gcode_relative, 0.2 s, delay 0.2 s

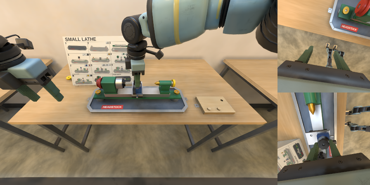R 540 9 158, 0 1 -100, -99 -12 0, 35. L 396 297 212, 1 0 -100, 1 -100 0, 69. Base. Head 0 46. Camera 198 0 441, 69 0 -72, 0 -100 0

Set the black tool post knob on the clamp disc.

T1 G91 G1 X0.3 Y-1.0 Z0.2 A-0.1 B-0.2 C22.2 S45.8
